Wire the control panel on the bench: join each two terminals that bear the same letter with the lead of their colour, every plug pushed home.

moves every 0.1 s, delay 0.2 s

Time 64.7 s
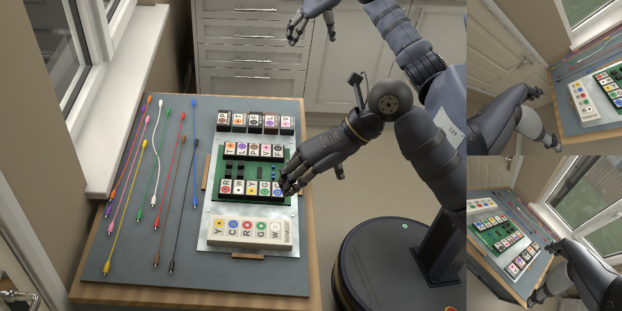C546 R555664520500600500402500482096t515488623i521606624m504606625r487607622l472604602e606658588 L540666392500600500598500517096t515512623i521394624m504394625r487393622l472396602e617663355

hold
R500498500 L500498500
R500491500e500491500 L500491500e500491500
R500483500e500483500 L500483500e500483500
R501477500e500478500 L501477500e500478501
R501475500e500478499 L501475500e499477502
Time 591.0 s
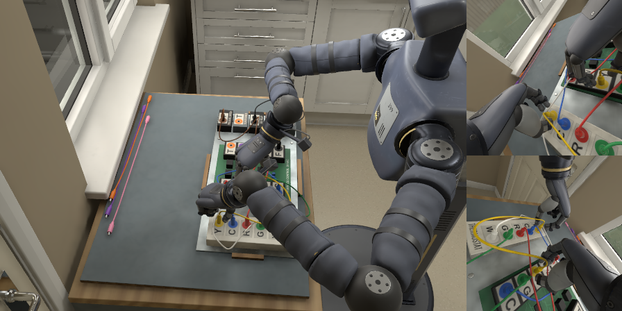C546 R514725441500600500414500448022t515528625i523565626m507566625r490541566l478539559e535694534 L492725414501600500577499437022t515472624i524435625m506435626r490460566l478461560e561677336

Rt500506500i500494500m500495500 Lt500496500
Rt500506500i500494500m500495500 Lt500496500i500505500m500506500
Rt500506500i500494500m500494500 Lt500496500i500505500m500506500
Rt500506500i500494500m500494500 Lt500497500i500505500m500506500
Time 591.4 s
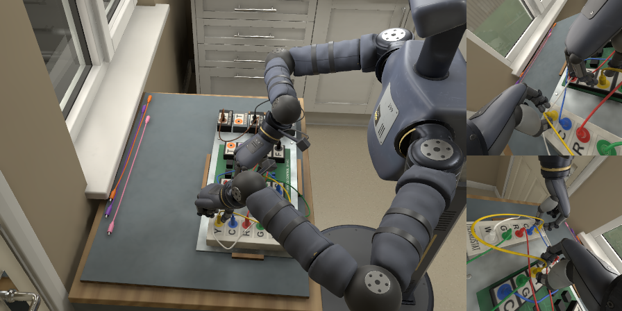C546 R513725441500600500414500448013t515533625i523561626m507562626r490541566l478539559e535694534 L492726414501600500577499437015t515469624i524438625m506439626r490460566l478461560e561677336

Rt500501500i500494500m500494500 Lt500496501i499506500m500506500
Rt500499499i500495499m500494499 Lt500496500i499506499m500506499
Ri500499499m500494500 Lt500500499i499507499m500507499
Rm500495500 Lt500501499i500507499m500507499
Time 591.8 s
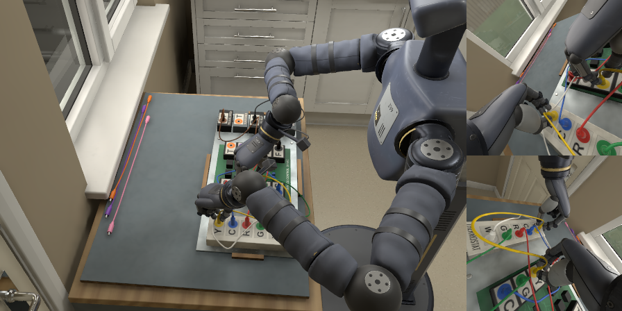C546 R513725441500600500414500448004t515536625i524555626m507554626r490541566l478539559e535694534 L492725414501600500577499437007t515465625i524442626m506445626r490460566l478461560e561677336

Rt500506499i499497499m499500499 Li500507499m500507499
Rt501510498i499494499m499500498r500500497l501500498 Lt500499500i499508499
Lt500496500i499504499m499504498
Rt501507498i499494498r500500497l501500497 Lt501491498i498506498m499506496r500499499l501500499
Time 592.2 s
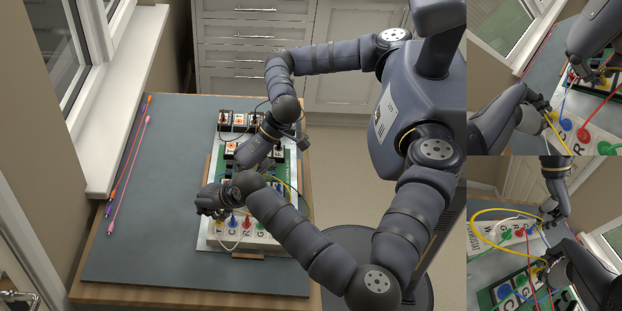C546 R513725441500600500414500448001t515536624i524554626m506550625r490541566l478539559e535694534 L491725414500600500577500437005t515468624i525446626m507450627r490460566l478461560e561677336

R500500500i498493497m500499500r500500497 Lt501486496i497508497m499509495r500500497l501500497
Rl500500498 Lt501489497i497508497m499505498
Rt502505498i499495498r500500497l500500498 Lr500500497l501500497
Rt502505499i499497499m500501500r500501498l500501498 Lt501493498r500500497l501499497
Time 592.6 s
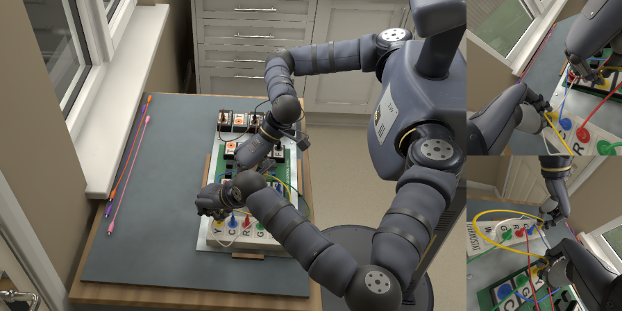C546 R513725441500600500414500448000t514538624i524552625m506550624r490540562l479540556e535694534 L492725414500600500577500437000t515465624i525446626m506455624r490460564l479461558e561677336

Ri499496499m501500500 Lm500501499r500500497
Rr500501499l500501499 Lt501494498i499506498r500500497l500500498
Rt501506498m500499500 Lt501496499i499505498m501500500r500499498l500499498
Rr499501499 Lt501495499i499506498
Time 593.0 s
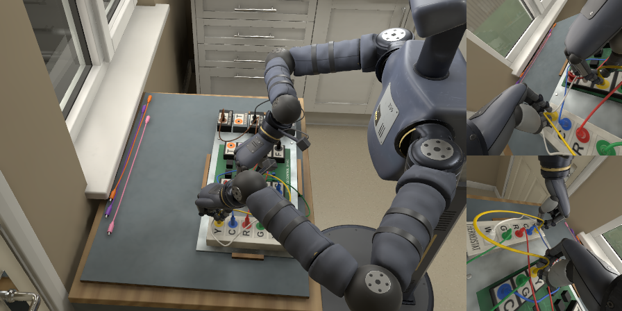C546 R513725441500600500414500448000t514538624i524553626m506550624r490541560l479541554e535694534 L492725414501600500577499437000t515464624i524447626m506456624r490460560l479460554e561677336

Rt501507498i498495498m499498499r499501499l500500499 Li498505498r499498500l500499500
Rr500501499 Lt501494498i498506498m500501500
R501501501 L500501501t500493498
R501503501r500500499 L499503501t500492498i498507498m499502499r500499499l500500499
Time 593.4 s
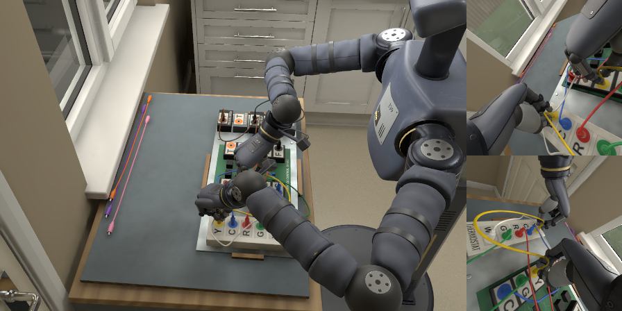C546 R513725441500600500414500448000t514539624i524553626m506550624r490542558l478541553e535694534 L492725414501600500577499437000t515464624i525447626m506456624r490459559l479459553e561677336

R501505502i499494498 L499504500t500491498r500499498
R501506502t502508498r500500499l500501499 L499506499t500492498r500499498l500499498
R500507501t502508497r500501499 Lm500501499r500500499l500500499
R499507501i498494498m500499500 L499506499r500500501l501500501
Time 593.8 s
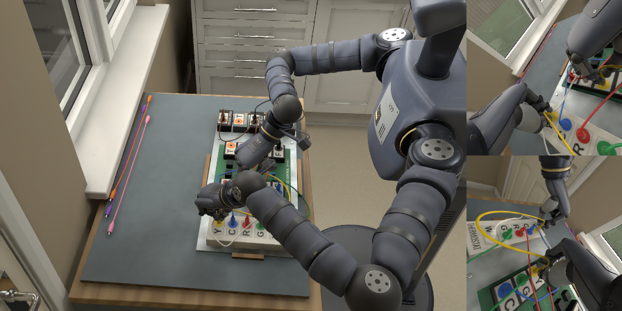C546 R513725442499600500414499448000t514539624i524553626m506549623r490542558l478541552e536694534 L492725414500600500577500437000t515463624i525448626m506456624r490458558l478459553e561677337

Lr500501501
hold
hold
hold
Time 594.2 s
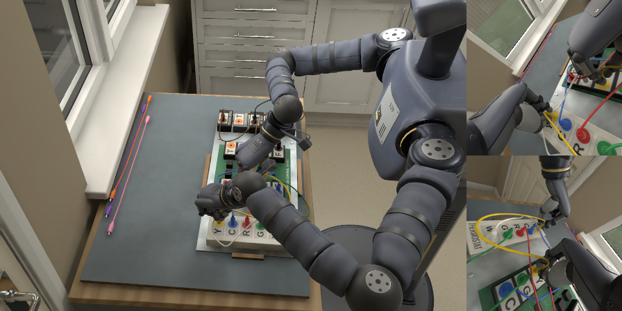C546 R514725442499600499415499448000t514540624i524552626m505548623r490543557l478542552e536694534 L492725414500600500577500437000t515463624i525448626m506456624r490458558l479459553e561677336

hold
R499508501t503512496i498492497m500498499 L499507499r500500501l500501501
R499509501t503513496m500497499 L498509499r500500502
R499511502t503514495 L498511498l500501502
R499513502 L499512498
R498512502i497491497m500496498 L499511498
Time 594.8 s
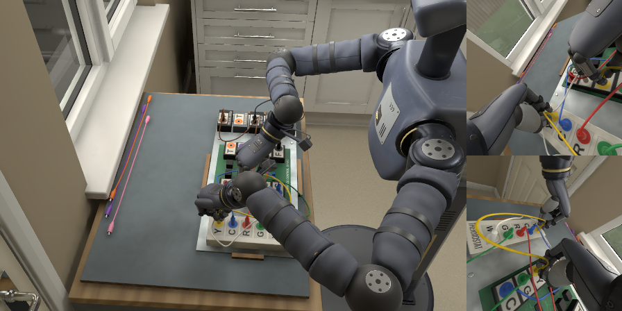C546 R514726442499600499415499448000t514540624i525552626m506548623r490543557l478542552e536695534 L491726414500600500577500437000t515463624i525448626m506456624r490458560l478460554e561677337

R499511502t503514495 L499511498
L499512498
hold
hold
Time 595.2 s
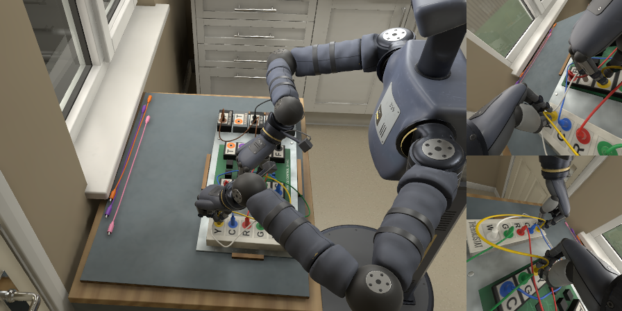C546 R514727442498600499415498448000t514541623i525552626m506548623r490543557l478542552e536695535 L491727414499600500577501437000t515463624i525448626m506456624r490458560l478460555e561678337

R500504502t502513495r500500499 L500507498t501494498i498505498m500499500r500501501
R501497502t502511496i497492497m500497499 L500504499t501500499i499498499m501491501r500501503l501500502
R501493502t502509497m500498499 L500502500t500507500i500491500m501483502r500502503l501501504
R499491501t501506498i498496498m500499499 L500500500t500509501i500486501m501481502r500501503
R499493500t500501499i500502500m500503500r500499502l501499501 L500498500t500508501i500488499m500483501r500500502l500500502
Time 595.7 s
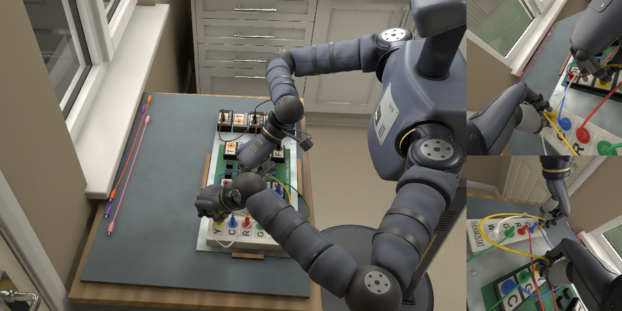C546 R515726442500600500414500448000t515544622i523548625m506547624r490543556l478542551e536695535 L491727414501600500577500437000t515464624i524446626m506452623r490459562l479460556e561678336

R500496500t500491501i501511501m500511501r500496504l501498505 L500495500t500504500i499495499m500493500r500500502l500500501
R500496501t500485502i502515501m500515501r500498508l501498507 L499493499t500501500m500499500
R499495502t500485502i502515500m500513501 L498491496r500500501
R497493506i499511500r500500504l500499504 L496489492i500501500
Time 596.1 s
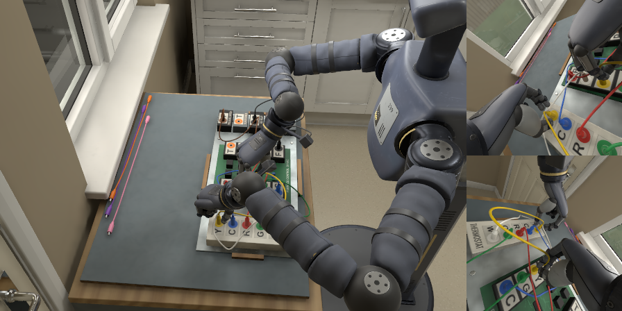C546 R515723442500600500414500448000t515540623i524554625m506555624r490540560l479540555e536694534 L491726414501600500577499437024t515472624i524434625m507433625r490460565l479461559e561678336

R497491511i499503500r500500502 L495487489
R497488516l500500501e501490514 L495485487
R497485518i500498500r500500501 L496483486e505490496
R500481518 L499479485e509490494
